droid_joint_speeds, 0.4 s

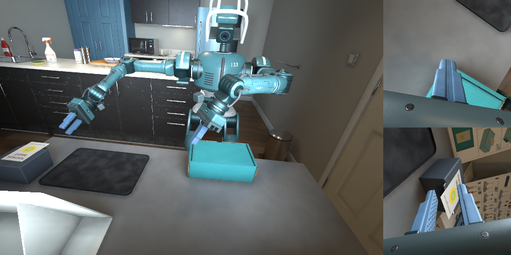R joints 65 92 -84 88 51 -11 -51, 525 -619 123, 87 -19 -45, 45 -1 89, 30. L joints 93 1 -88 52 101 -64 -21, 603 -103 170, 19 -47 -86, -94 -35 -1, 0. Torso joints 336. Base. Camera 1108 -86 477, -89 -5 -46, -8 99 5

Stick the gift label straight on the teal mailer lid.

[-0.18, -0.21, -0.05, -0.80, -0.01, 0.77, 0.06, 0.73, 0.00, 0.01, 0.00, 0.01, 0.00, 0.00, 0.00, 1.00, 0.000, 0.000, 0.000, 0.000]
